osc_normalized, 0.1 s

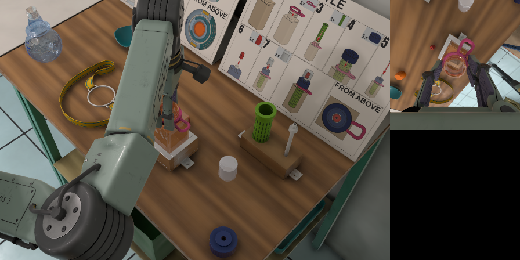R 641 -31 146, 0 0 -100, -73 -69 0, 54. Camera 386 -564 863, 31 51 -80, 86 -52 0

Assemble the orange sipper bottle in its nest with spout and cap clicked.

[0.000, 0.000, 0.000, 0.000, 0.000, 0.000, 0.26]
